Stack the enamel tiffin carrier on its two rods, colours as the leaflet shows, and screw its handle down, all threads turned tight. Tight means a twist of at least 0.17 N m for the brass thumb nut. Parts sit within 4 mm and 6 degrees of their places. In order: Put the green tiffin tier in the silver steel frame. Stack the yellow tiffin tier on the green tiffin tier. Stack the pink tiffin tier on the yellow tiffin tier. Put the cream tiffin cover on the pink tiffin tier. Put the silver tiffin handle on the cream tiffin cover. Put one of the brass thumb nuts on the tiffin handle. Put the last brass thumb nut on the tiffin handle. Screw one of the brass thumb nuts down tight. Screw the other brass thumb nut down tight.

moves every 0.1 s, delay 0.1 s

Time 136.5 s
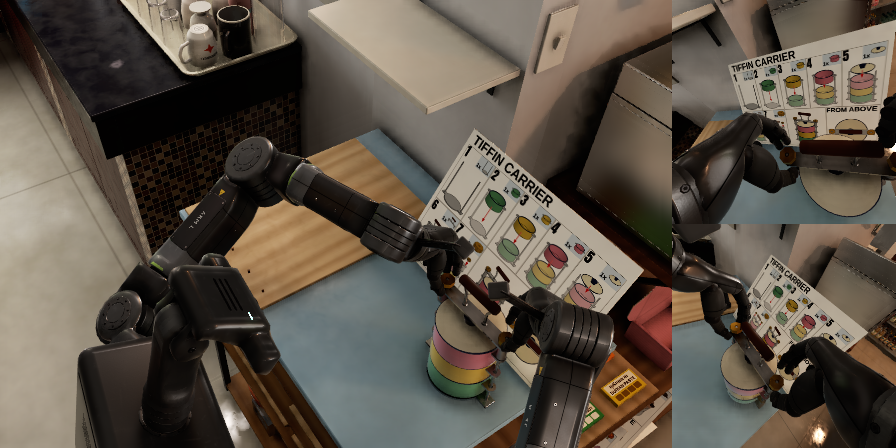C546 R570717397473596513544500590035t515522624i523572625m506571625r490540566l478539559e547713309 L549720428526596488455501411035t515478624i524428625m506428625r490460566l479461560e468693464

R498512501
hold
hold
R498499500
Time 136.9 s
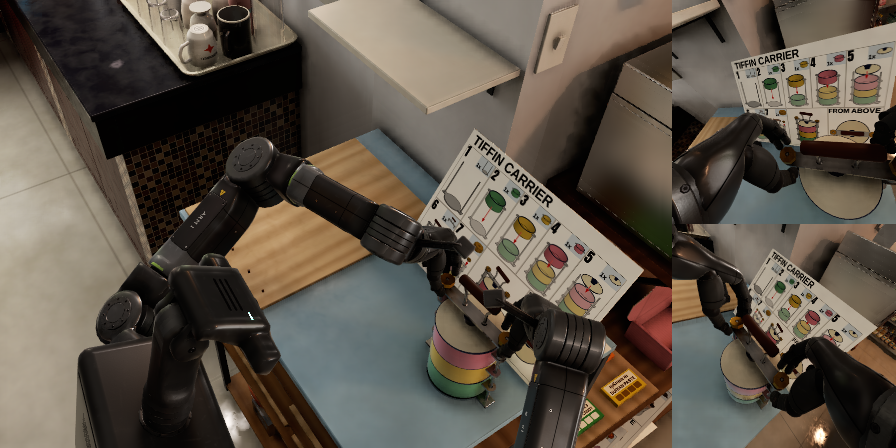C546 R570720398473596513544500590035t515522624i523572625m506571625r490540566l478539559e548715308 L549721428526596488457500410035t515478624i524428625m506428625r490460566l479461560e468693464

hold
hold
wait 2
L500499499
R499498500
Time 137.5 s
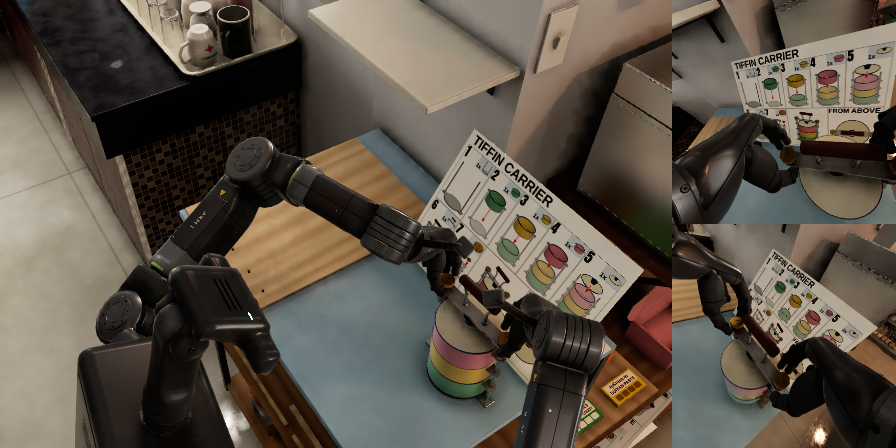C546 R570720398473596513544500590035t515522624i523572625m506571625r490540566l478539559e548715308 L549721428526596488457501410035t515478624i524428625m506428625r490460566l479461560e469693464

L499499499
R499499500
R499499500
hold
Rt500505500i500495500m500495500 Lt500495500i500504500m500505500
hold
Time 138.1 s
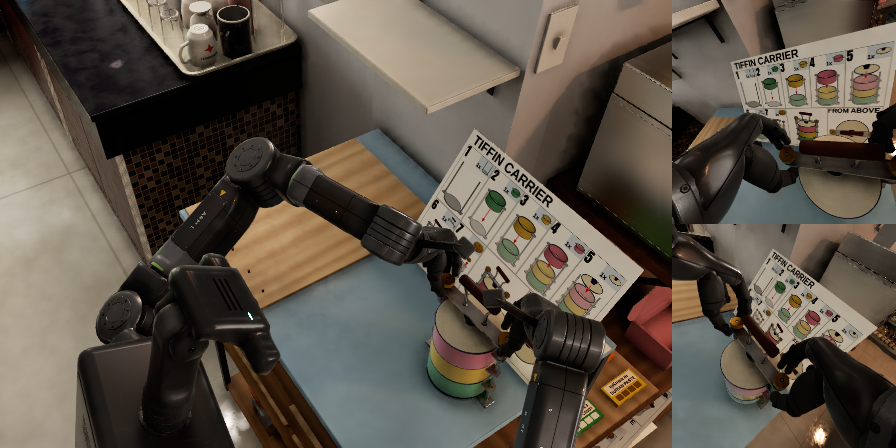C546 R570720398473596513544500590035t515522624i523571625m506571625r490540566l478539559e548715308 L549721428526596488456500410035t515478624i524428625m506428625r490460566l479461560e469693464

Rt500505500i500495500m500495500 Li500504500m500505500
Rt500504500i500495500m500495500 Lt500496500i500504500m500505500
Rt500499500i500495500m500495500 Lt500496500i500504500m500505500
Rt500499500i500495500m500495500 Li500504500m500505500
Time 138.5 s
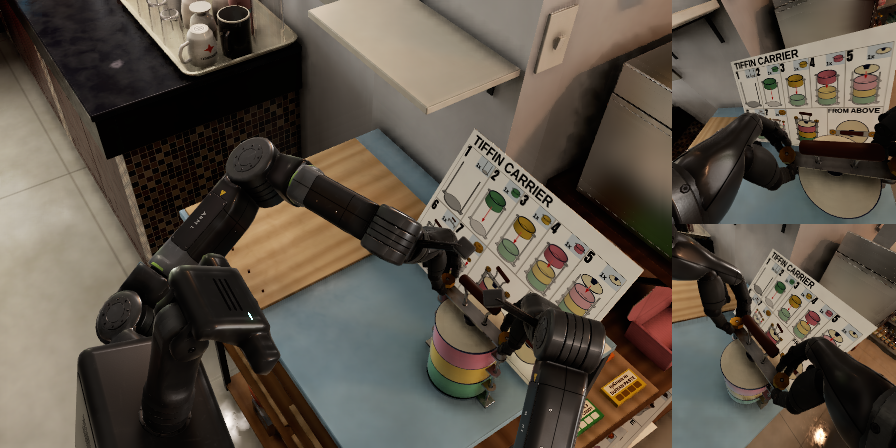C546 R570720398473596513544500590023t515527625i523565625m506565625r490540566l478539559e548715308 L549721428526596488457501410023t515472624i524434625m506435625r490460566l479461560e469693464

Ri500495500m501500500 Lt500501500i500500501m500501500
Rt500504499i500499499m500498499 Lt500495498i500502499m500503498r500500499l500500499
Rt501510498i500497498m500496498r500500499l501500499 Lt501488496i499505498m500505497r500500497l500500497
Rt501515496i499494497m500493497r500500497l501500497 Lt501484496i499507498m500507497
R498499499500512499500t501511498i499495499m500494498 L499498500500512500500r500500497
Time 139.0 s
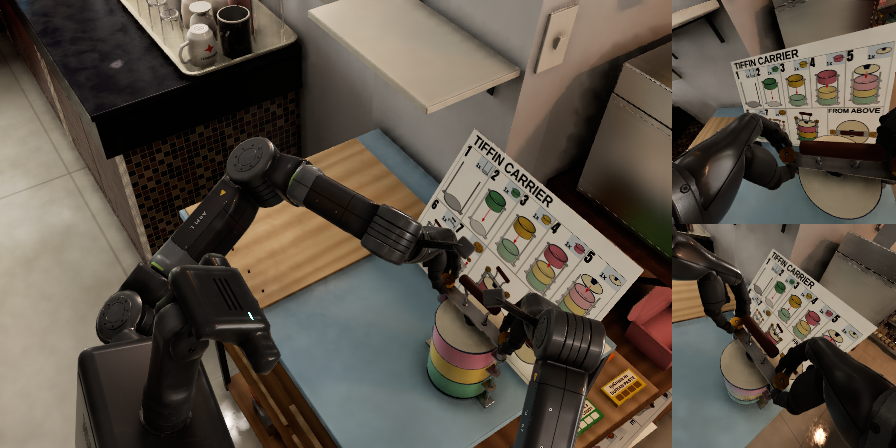C546 R570720398473596513544500590021t515527624i524562625m506563625r490540565l479539559e548715308 L549721428526596488456500410020t516471624i524435625m506436625r490460564l479460558e469693464

R498499499500533499500i499495499r500500497 L500498501500534500500m500507497r500500497l501499498e481513522
R497498498500549500500r500500497l500500498 L501498502499550500500i499507498m500508497r500500497l501499498
R497499499500557500500t501510497l500500498 L501498502499557500500t501487496r500500497l501499498
R497499499501558500500t501511497i499494498m499492497r500500497l500500498 L502498502500558499500r500500497l500500498
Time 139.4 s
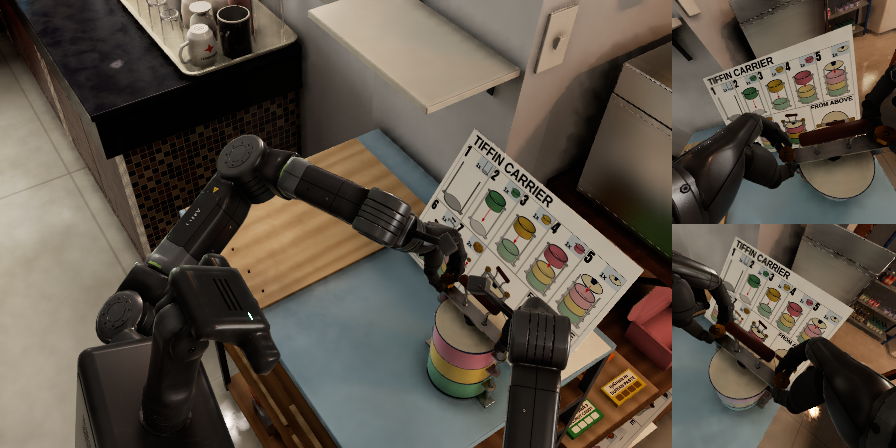C546 R569720398483596523580500559019t514528624i523561625m507563626r490540561l479540556e547710303 L549721428516596477420499441019t516470624i524435625m506436625r490460561l479460555e461700473

R497499499501556500500t502513496m499491496r500500497l501501498 L502498501500557499500
R496498499500556500500t502514496l501501498 L502498500500556499500r500499497l500500498
R496498500499555500500r500501498l500501498e485463543 L502498499500554499500
R496498500499547500500r500501498l500500498 L502498498499547499500
